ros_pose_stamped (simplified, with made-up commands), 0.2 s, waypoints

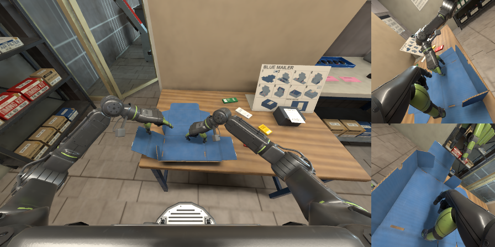R 469 -56 36, -1 -3 -100, 18 98 -4, 48, tips 15 1 124, 15 85 121, 6 44 74, -10 40 66, -22 39 60. L 450 121 159, 12 -15 -98, -21 96 -17, 63, tips 14 5 124, 15 -102 125, 6 -44 74, -10 -40 66, -22 -39 60. Base. Head 0 50. Camera 101 3 622, 64 0 -77, 0 -100 0
right_pose: {position: {x: 0.4692, y: -0.0556, z: 0.0358}, orientation: {x: -0.089, y: -0.996, z: 0.018, w: 0.004}}
right_gripper: {position: 0.0479}
right_thumb: {thumb_x: 0.0151, thumb_y: 0.0014, thumb_z: 0.1236}
right_index: {index_x: 0.0151, index_y: 0.0850, index_z: 0.1210}
right_middle: {middle_x: 0.0060, middle_y: 0.0437, middle_z: 0.0744}
right_ring: {ring_x: -0.0099, ring_y: 0.0400, ring_z: 0.0661}
right_little: {little_x: -0.0216, little_y: 0.0390, little_z: 0.0600}
left_pose: {position: {x: 0.4500, y: 0.1209, z: 0.1594}, orientation: {x: -0.110, y: 0.989, z: -0.081, w: 0.051}}
left_gripper: {position: 0.0629}
left_thumb: {thumb_x: 0.0141, thumb_y: 0.0052, thumb_z: 0.1243}
left_index: {index_x: 0.0147, index_y: -0.1018, index_z: 0.1246}
left_middle: {middle_x: 0.0060, middle_y: -0.0436, middle_z: 0.0743}
left_ring: {ring_x: -0.0099, ring_y: -0.0400, ring_z: 0.0662}
left_little: {little_x: -0.0217, little_y: -0.0392, little_z: 0.0600}
base: {forward: 0.0000, left: 0.0000, turn_left: 0.000}
head: {pan: 0.000, tilt: 0.872}

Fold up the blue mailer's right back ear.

right_pose: {position: {x: 0.4868, y: -0.0976, z: 0.0664}, orientation: {x: -0.098, y: -0.995, z: 0.015, w: 0.003}}
right_gripper: {position: 0.0387}
right_thumb: {thumb_x: 0.0151, thumb_y: 0.0092, thumb_z: 0.1159}
right_index: {index_x: 0.0150, index_y: 0.0834, index_z: 0.1152}
right_middle: {middle_x: 0.0060, middle_y: 0.0437, middle_z: 0.0745}
right_ring: {ring_x: -0.0099, ring_y: 0.0400, ring_z: 0.0662}
right_little: {little_x: -0.0213, little_y: 0.0390, little_z: 0.0592}
left_pose: {position: {x: 0.4517, y: 0.0722, z: 0.1285}, orientation: {x: -0.089, y: 0.994, z: -0.012, w: 0.069}}
left_gripper: {position: 0.0707}
left_thumb: {thumb_x: 0.0158, thumb_y: 0.0117, thumb_z: 0.1236}
left_index: {index_x: 0.0156, index_y: -0.1055, index_z: 0.1238}
left_middle: {middle_x: 0.0060, middle_y: -0.0436, middle_z: 0.0751}
left_ring: {ring_x: -0.0099, ring_y: -0.0400, ring_z: 0.0669}
left_little: {little_x: -0.0214, little_y: -0.0393, little_z: 0.0603}
base: {forward: 0.0000, left: -0.0002, turn_left: 0.000}
